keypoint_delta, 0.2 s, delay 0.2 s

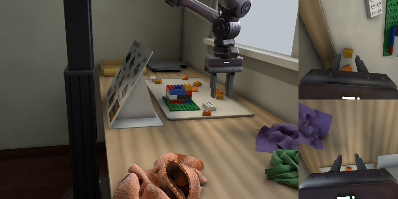R 235 258 922, 0 100 0, -99 0 -14, 40. L 327 337 1303, 0 100 0, -99 0 12, 45. Base. Camera 394, 0 29 96, 100 -1 0

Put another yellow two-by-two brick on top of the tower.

R500500500 L499513500 B500500500
